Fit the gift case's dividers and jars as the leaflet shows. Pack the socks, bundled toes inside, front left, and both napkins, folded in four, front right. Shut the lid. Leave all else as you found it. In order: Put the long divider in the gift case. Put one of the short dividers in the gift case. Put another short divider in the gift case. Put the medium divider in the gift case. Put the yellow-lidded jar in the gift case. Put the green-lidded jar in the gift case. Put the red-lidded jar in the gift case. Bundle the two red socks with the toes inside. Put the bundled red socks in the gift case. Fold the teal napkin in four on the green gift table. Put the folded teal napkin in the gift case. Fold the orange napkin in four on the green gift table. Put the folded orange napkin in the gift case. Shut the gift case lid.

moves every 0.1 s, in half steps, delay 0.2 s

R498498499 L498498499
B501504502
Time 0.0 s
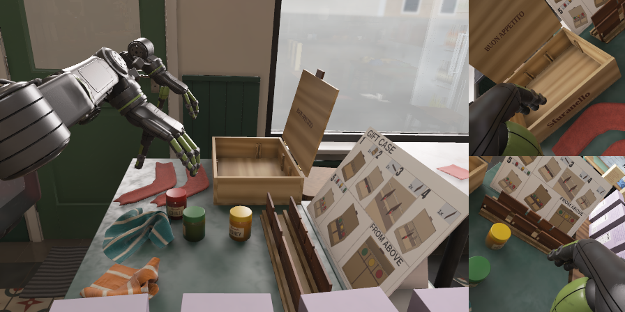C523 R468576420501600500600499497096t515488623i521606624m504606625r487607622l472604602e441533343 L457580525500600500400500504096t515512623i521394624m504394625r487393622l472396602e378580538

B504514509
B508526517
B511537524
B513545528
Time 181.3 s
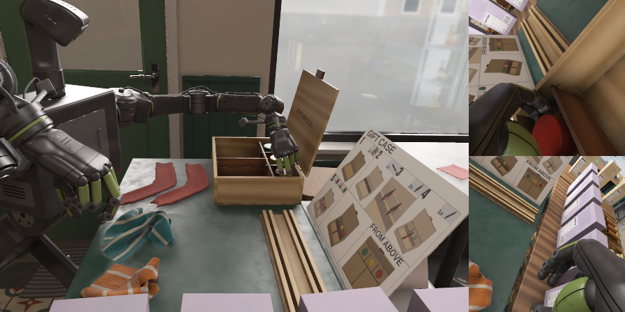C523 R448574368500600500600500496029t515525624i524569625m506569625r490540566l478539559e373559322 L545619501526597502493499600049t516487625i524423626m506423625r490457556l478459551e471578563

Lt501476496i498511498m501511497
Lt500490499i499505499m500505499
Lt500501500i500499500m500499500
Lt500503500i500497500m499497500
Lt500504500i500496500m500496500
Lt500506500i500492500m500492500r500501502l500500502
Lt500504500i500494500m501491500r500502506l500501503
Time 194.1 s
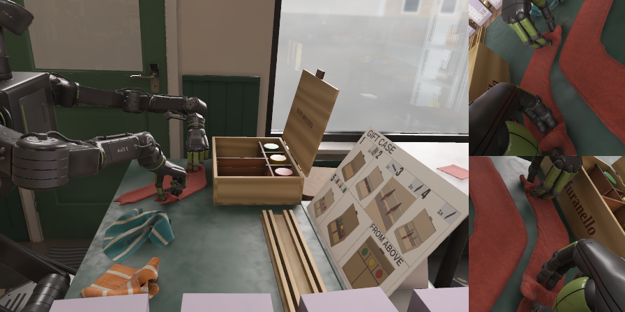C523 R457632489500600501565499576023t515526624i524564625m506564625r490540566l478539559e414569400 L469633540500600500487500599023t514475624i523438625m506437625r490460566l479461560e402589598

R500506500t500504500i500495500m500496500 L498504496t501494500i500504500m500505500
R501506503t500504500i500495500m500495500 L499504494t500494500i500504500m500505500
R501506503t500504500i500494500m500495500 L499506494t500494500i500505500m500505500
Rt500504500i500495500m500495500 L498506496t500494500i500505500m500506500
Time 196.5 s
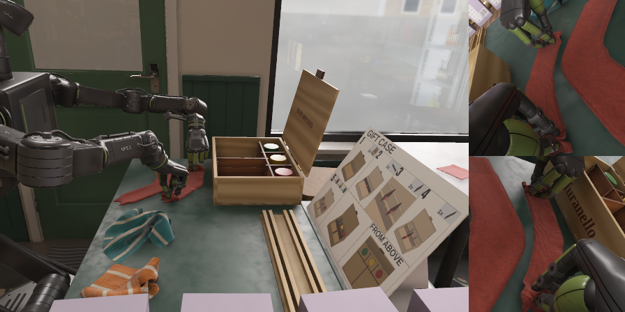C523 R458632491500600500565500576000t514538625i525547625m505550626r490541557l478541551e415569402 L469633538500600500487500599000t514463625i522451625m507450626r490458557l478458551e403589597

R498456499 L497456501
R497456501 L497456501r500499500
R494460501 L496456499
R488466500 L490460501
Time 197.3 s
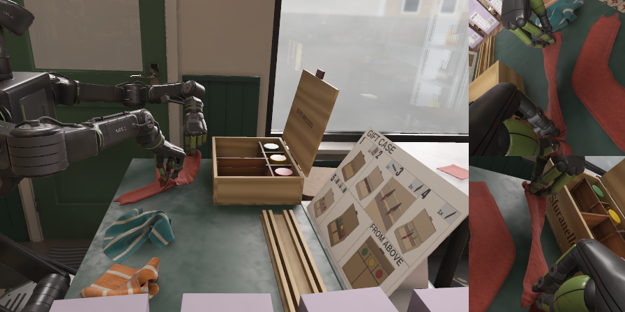C523 R456617490500600500565500576000t514537625i524547625m505550626r490543556l478542551e414562400 L466617538500600500487500599000t514463625i522451625m507450626r490457556l478458551e403583599

R460494500 L460494500
R460496500 L458496499
R461498501 L460498500e479496525
R467498500 L468498501
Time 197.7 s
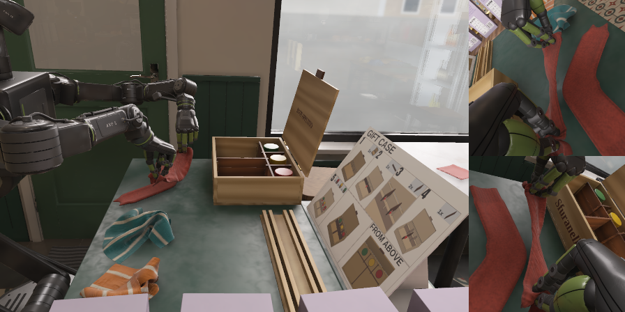C523 R449615491500600500565500576000t514537625i524547625m505550626r490543556l478542551e412560398 L460615539500600500487500599000t514463625i522451625m507450626r490457556l478458551e400583604

R477498499 L477498502
R488498500 L486500500
hold
R497500501 L498498499
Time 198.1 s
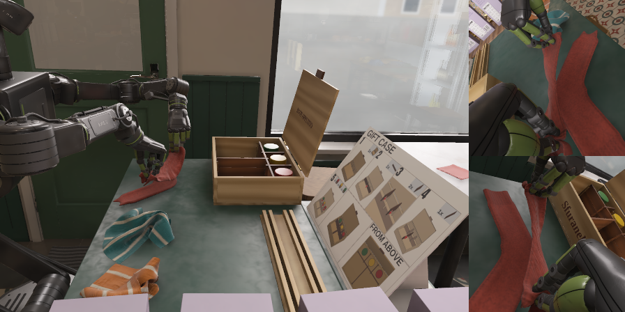C523 R442615491500600500565500576000t514537625i524547625m505550626r490543556l478542551e411560397 L452615539500600500487500599000t514463625i522451625m507450626r490457556l478458551e396582609

hold
hold
hold
hold
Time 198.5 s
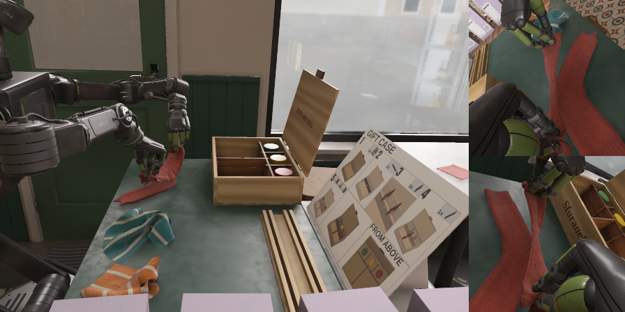C523 R442615491500600500565500576000t514537625i524547625m505550626r490543556l478542551e411560397 L452615539500600500487500599000t514463625i522451625m507450626r490457556l478458551e395582609

R497498498
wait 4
R493500500 L496500499
R488502500 L488504500
R484506499 L481508500
R478512500 L476512501
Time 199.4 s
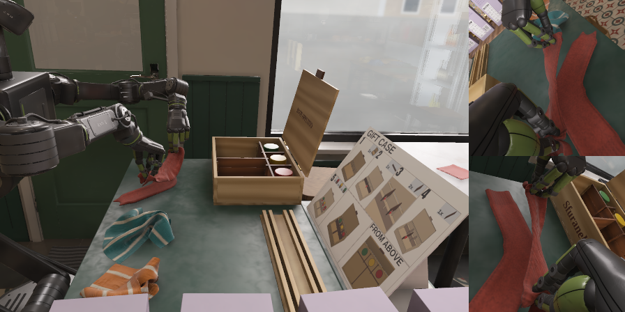C523 R441616491500600500565500576000t514537625i524547625m505550626r490543556l478542551e411560397 L452616539500600500487500599000t514463625i522451625m507450626r490457556l478458551e395583609

R474516500 L476516501
R474518500 L476520501
R476522501 L477524499
R478526500 L480526501
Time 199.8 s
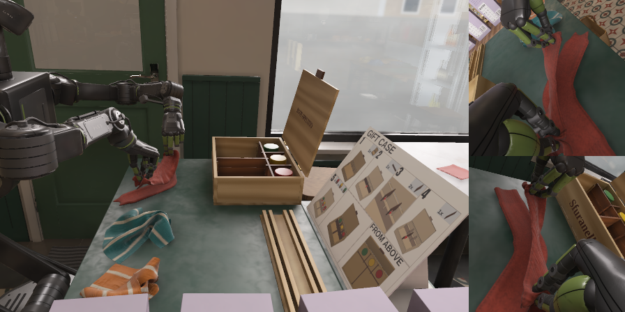C523 R436619491500600500565500576000t514537625i524547625m505550626r490543556l478542551e411562396 L447619539500600500487500599000t514463625i522451625m507450626r490457556l478458551e392584611

R481528500e502510501 L483528501
R485528497 L486530500
R486526500 L487528498
R487524501 L488524500
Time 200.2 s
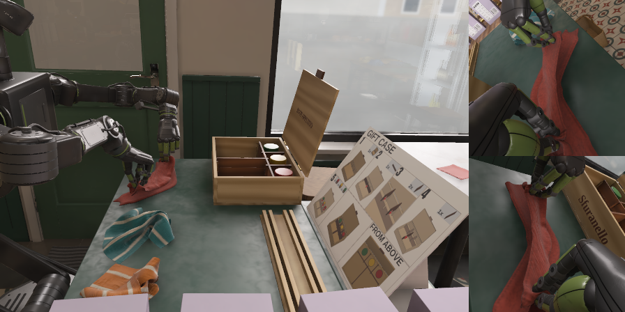C523 R432625491500600500566500576000t514537625i524547625m505550626r490543556l478542551e411564396 L443626539500600500487500599000t514463625i522451625m507450626r490457556l478458551e389587613

R491518499 L490518501
R494510498 L493510500
R496504499 L496502499
hold
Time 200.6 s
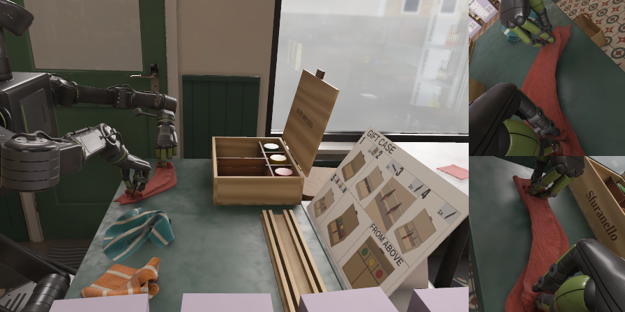C523 R430630491500600500565500576000t514537625i524547625m505550626r490543556l478542551e411568396 L441631539500600500487500599000t514463625i522451625m507450626r490457556l478458551e387590614

R498498499
hold
Rt505531486m499486492
R497498498t503518493i499498499m500497497r500499502l500499501 L497498501t503481492i501502499m499504496r500501502l500501501
R495498497t501492499i503522503m501519500r500499504l501498505 L498498503t501508499i503481502m500482500r501504504l501501503
R496496495t501473499i501535501m500534500r500497507l501497506 L497498505t501527499i502466501m500466500r500502508l501503506
R496496495t501467500i501535500m500530500r500498507l501499506 L497498505t501533500i500467499m500469500r500501507l501502507
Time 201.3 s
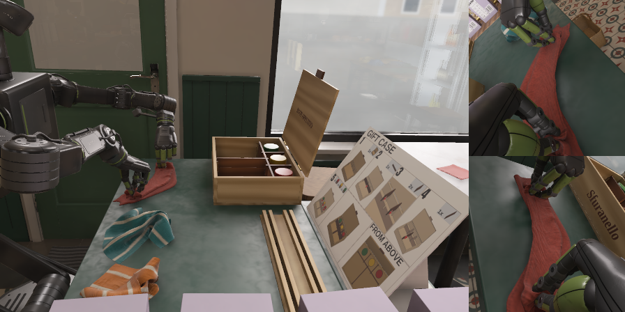C523 R430630491500600500565500576000t514538625i524548625m506552625r490542557l478541551e411568396 L441631539500600500487500599000t514462625i523450626m506448626r490458557l478459552e387590615

R495496497t500478500i498519498m500518499l500500504 L498498503t500522500i499480498
R493496496t500492500i498507499m500506500 L499498504r500500502l500500502
R494498494i499501499m500501500r500500502 L499498504r500500501l500500501
R496498495l500500501 L498498503
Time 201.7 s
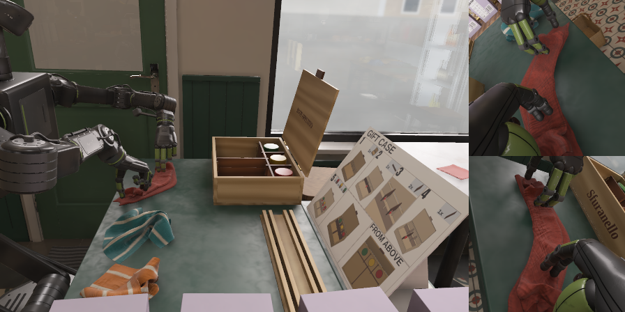C523 R429630490500600500565500576061t515509624i524585626m506585625r490540565l479539559e411568395 L441631540500600500487500599061t515491625i524415626m506415626r490460565l479461559e386590615

R495498497 L498498503
R495498497 L497498505t500499500
R496498495 L497498505
R496498495 L498498503
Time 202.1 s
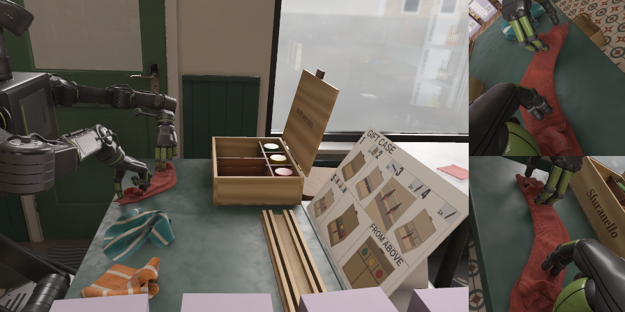C523 R428630489500600500565500576062t515508625i524585625m506585625r490540566l478539560e410568394 L441631541500600500487500599063t515492625i524414625m506414625r490460566l479461560e385590616

R493498496 L498498503
R493498496 L499498504
L497498505
R496500495 L497498505
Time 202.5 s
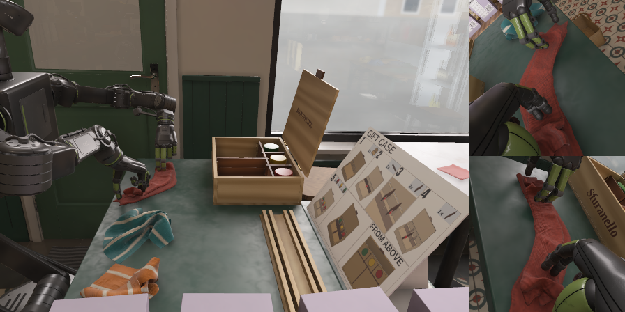C523 R427630488500600500565500576062t515508625i524585625m506585625r490540566l478539560e409568393 L440631542500600500487500599062t515492625i524414625m506414625r490460566l479461560e385590616

R496500495 L498498503
R495498497 L498498503
R495498497 L498498503
R496496495 L498496503
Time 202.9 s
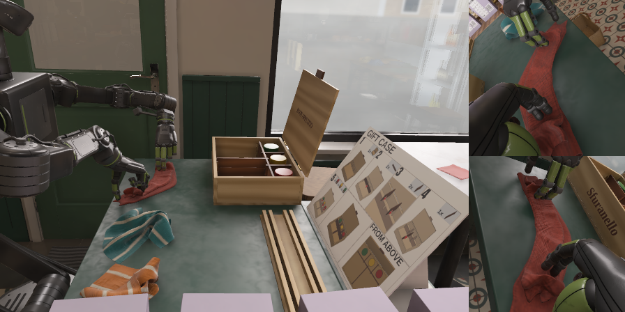C523 R427630487500600500565500576062t515508625i524585625m506585625r490540566l478539560e409568393 L440631543500600500487500599062t515492625i524414625m506414625r490460566l479461560e384589617

R495492497 L498492503
R497486498 L499484502
R498478499 L498476499
R498472499 L498470499e504482501
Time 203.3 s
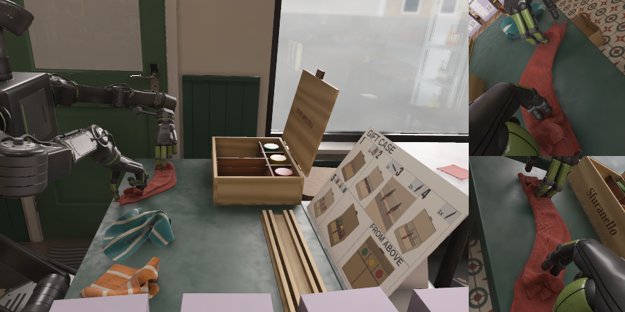C523 R426629487500600500565500576062t515508625i524585625m506585625r490540566l478539560e408568392 L440630544500600500487500599062t515492625i524414625m506414625r490460566l479461560e384589617

R498464499 L498462499
R500456500 L498454499
R499456502 L497454498
R497458501 L498458499
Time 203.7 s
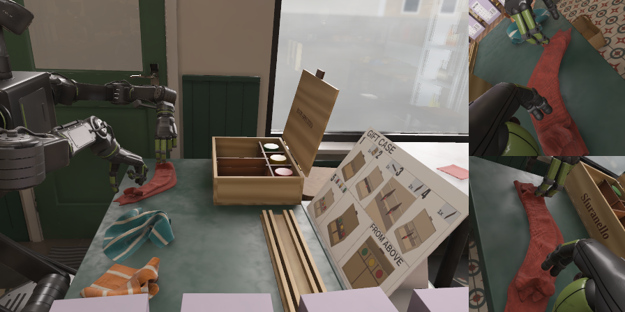C523 R426622487500600500565500576062t515508625i524585625m506585625r490540566l478539560e407565391 L440623544500600500487500599062t515492625i524414625m506414625r490460566l479461560e384586617

R498462499 L498464499
R498470499e495478497 L498470499
R498482499 L498482499
hold
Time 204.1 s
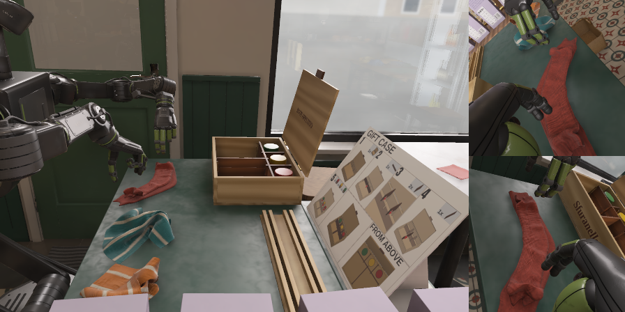C523 R426614487500600500565500576062t515508625i524585625m506585625r490540566l478539560e407560391 L440615544500600500487500599062t515492625i524414625m506414625r490460566l479461560e386583617

hold
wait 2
R498502499501498498500t500505500i500494500m500494500
R497508498t500512500i500488500m500488500
R494516494501498498500i500488500m500488500
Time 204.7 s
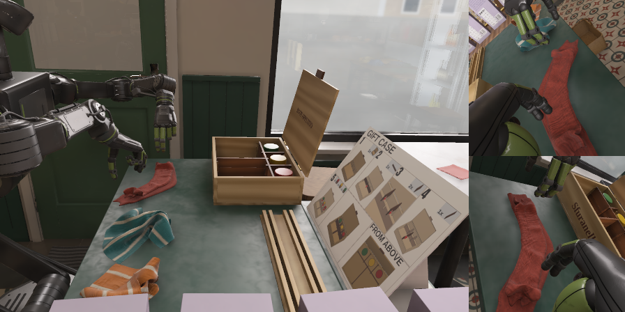C523 R426613487500600500565500576062t515508625i524585625m506585625r490540566l478539560e406558391 L440614544500600500487500599062t515492625i524414625m506414625r490460566l479461560e386582617

R492522490503498499500t500509500i500495500m500495500
R492526490504498498500t500503500i500497500m500497500
R491528492502496497500t500499500i499500500m500499500
R491530492502496497500t500505499i499496500m500495499r500500499l501500499
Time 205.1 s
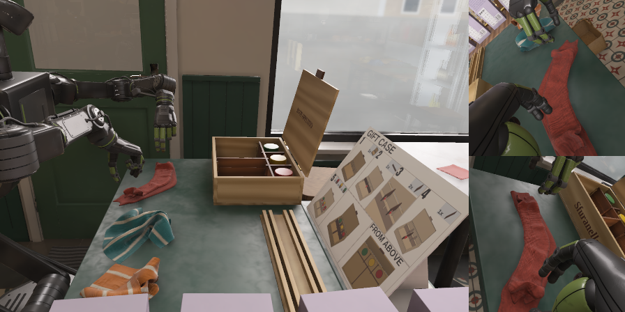C523 R426616486501600501564499577039t515520625i524573625m506573625r490540566l478539560e405561389 L440614544500600500487500599062t515492625i524414625m506414625r490460566l479461560e386582617

R493530493t500501500i500499500m500499500r500500499l501500500
R495530497t500508498i500497499m500497499l500500499
R497530498501500498500t500499500i501501500m500502500r500500501l500500501
R497528498
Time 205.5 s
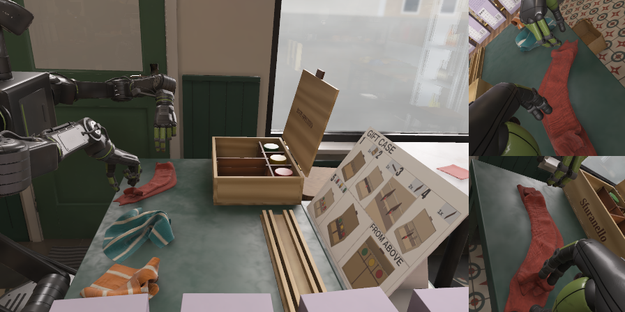C523 R424622484502600503562496578033t515522624i523571625m506570625r490540566l479539559e403566387 L440614544500600500487500599062t515492625i524414625m506414625r490460566l479461560e386582617

R497526498t500497501
R498518499
R500510500
hold
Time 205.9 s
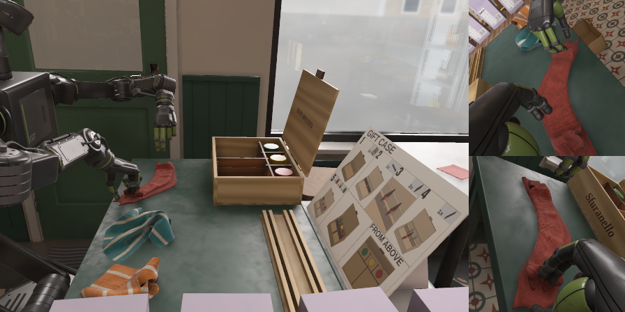C523 R424629484503600503562495578034t515523624i524571625m506571625r490540567l479539560e403570387 L440614544500600500487500599062t515492625i524414625m506414625r490460566l479461560e386582617

hold
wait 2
R497500501
R497502501
R498504499
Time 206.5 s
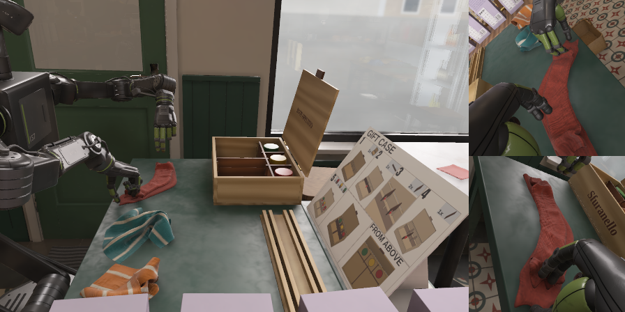C523 R424631484503600504562495578034t515522624i524571625m506572625r490540567l479539560e403571387 L440614544500600500487500599062t515492625i524414625m506414625r490460566l479461560e386582617

R498504499
R498502499
R500502500m500500501
R500504500
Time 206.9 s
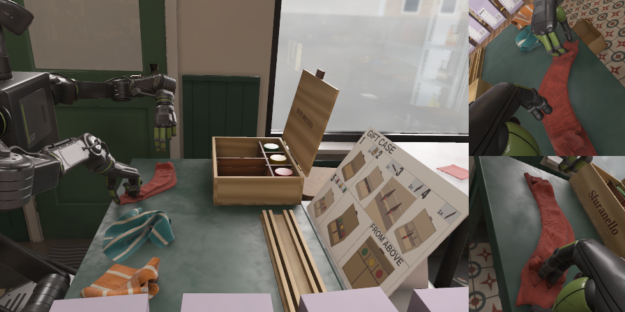C523 R424632484503600504562495578034t515522624i524572625m506572625r490540567l479539560e403572387 L440614544500600500487500599062t515492625i524414625m506414625r490460566l479461560e386582617

Ri499500500
hold
R498502499
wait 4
Rt500505500i500496500m500495500
hold
Rt500505500i500496500m500495500
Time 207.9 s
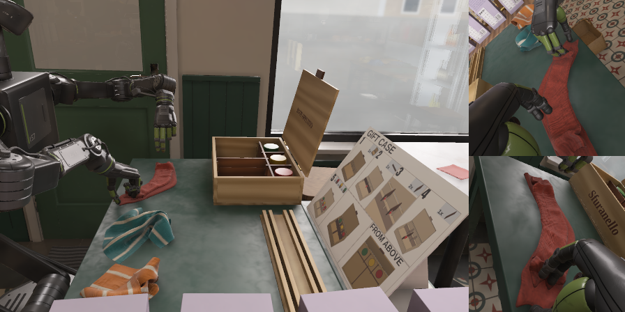C523 R424632484503600504562495578034t515522625i523571625m506571625r490540567l479539560e403572387 L440614544500600500487500599062t515492625i524414625m506414625r490460566l479461560e386582617

Rt500505500i500495500m500495500
Rt500505500m500495500
Rt500504500i500495500m500495500
Rt500505500i500495500m500495500
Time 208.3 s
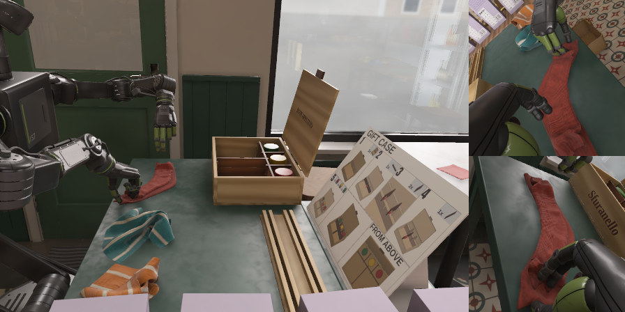C523 R424632484503600504562495578023t515528625i524567625m506565625r490540567l479539560e403572387 L440614544500600500487500599062t515492625i524414625m506414625r490460566l479461560e386582617

Rt500505500i500495500m500495500
Rt500505500i500495500m500495500
Rt500505500i500495500m500495500
Rt500505500i500494500m500495500
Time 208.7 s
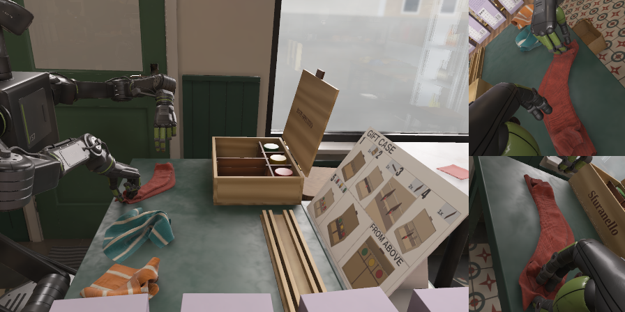C523 R424632484503600504562495578011t515534625i524561625m506559625r490540567l479539560e403572387 L440614544500600500487500599062t515492625i524414625m506414625r490460566l479461560e386582617

Rt500506500i500494500m500495500
Rt499506500i500494500m500495500
Rt499507499i500493499m500494499
Rt500507499i500493498m500493499
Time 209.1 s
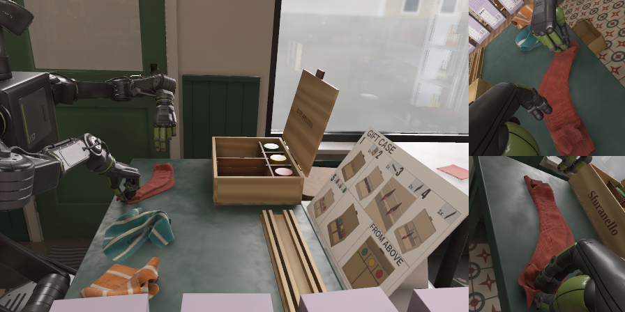C523 R424632484503600504562495578000t515539625i524555626m506554626r490540567l479539560e403572387 L440614544500600500487500599062t515492625i524414625m506414625r490460566l479461560e386582617

R497504498t500510497i498495498m499495498r500500499l500500499
Rt502521492i496491497m499490495r500500497l500500497
Rt503532486i495486494m498486491l501500497
Rt504533485i496484493m498484491r500500497
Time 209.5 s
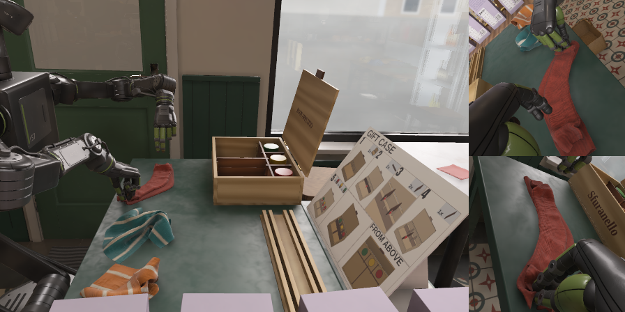C523 R424632484503600504562495578000t515540626i524551626m506552627r490540566l479539559e403572387 L440614544500600500487500599062t515492625i524414625m506414625r490460566l479461560e386582617

R497502498r500500497l501501497
Rr500500497
Rr500500497l500500498
R498504499r500500497l500500498
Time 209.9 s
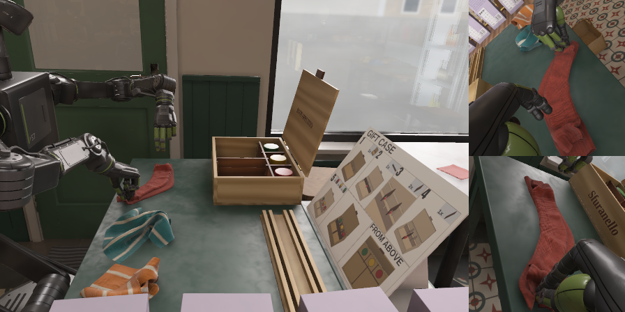C523 R424632484503600504562495578000t514542625i518548625m507552626r490540562l479540556e403572387 L440614544500600500487500599062t515492625i524414625m506414625r490460566l479461560e386582617

Rl500500498
Rr500501497l500501498
Rl500501498
hold
Rr499501499l500501499
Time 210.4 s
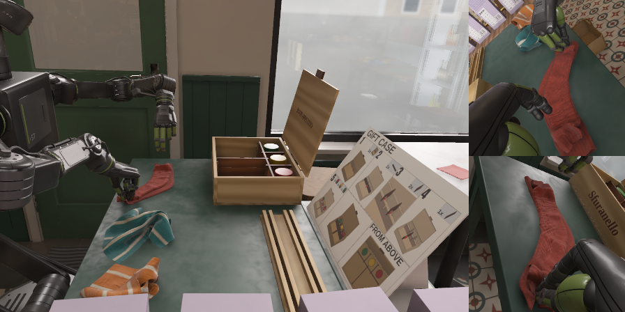C523 R424632484503600504562495578000t514541625i517550625m506551626r490540558l479540552e404572387 L440614544500600500487500599062t515492625i524414625m506414625r490460566l479461560e386582617

hold
Rr500502499
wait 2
R499498497499500502500
R498494499497500505500
R502488501493500507500
R502480504490500508500
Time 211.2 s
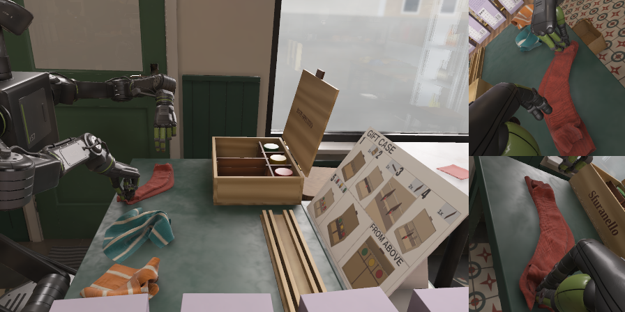C523 R424632484503600503562496578000t514541625i517550625m506551626r490543556l478542551e404572387 L440614544500600500487500599062t515492625i524414625m506414625r490460566l479461560e386582617

R505474508487500508500
R507472512486500510500
R507474514488500511500
R512476515486500510500
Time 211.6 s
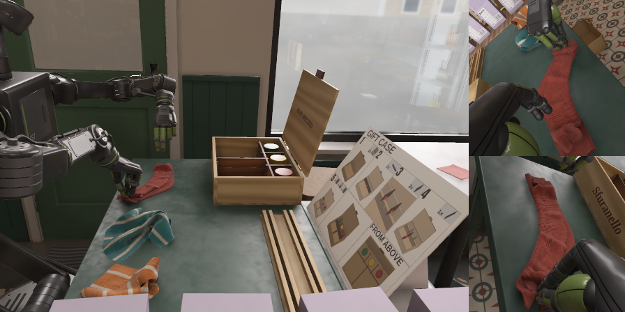C523 R425629485497600496562505578000t514541625i517550625m506551626r490543556l478542551e407567391 L440614544500600500487500599062t515492625i524414625m506414625r490460566l479461560e386582617

R513478516485500512500
R514480519485498512500
R515484521486498510500
R516486523486500510500
